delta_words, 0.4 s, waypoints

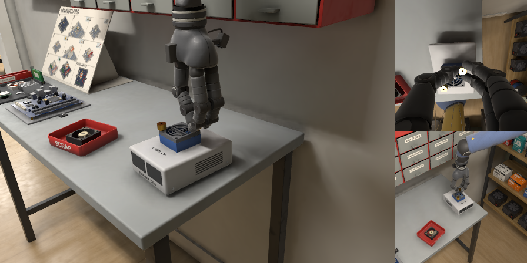R -17 266 615, 0 100 1, 55 1 -83, 5, tips 0 -16 178, 15 12 178, -15 12 179. Base. Camera 1140, -2 43 90, 100 5 0

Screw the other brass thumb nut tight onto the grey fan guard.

R right 2 down 1 cw 44 close 5t500502498i500498499m500496499 B500500500
